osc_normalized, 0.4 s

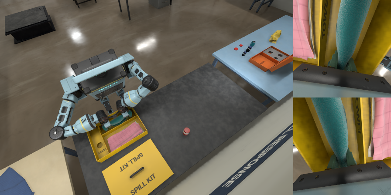R 340 -150 846, -1 0 -100, 100 1 -1, 22. L 336 19 844, 0 1 -100, -100 -1 0, 21. Base. Camera 909 -15 1973, -48 23 -85, 51 86 -6

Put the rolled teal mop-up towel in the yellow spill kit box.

[-0.009, 0.002, -0.059, 0.000, 0.000, 0.000, 0.70, -0.008, 0.004, -0.056, 0.000, 0.000, 0.000, 0.70, 0.000, 0.000, 0.000]
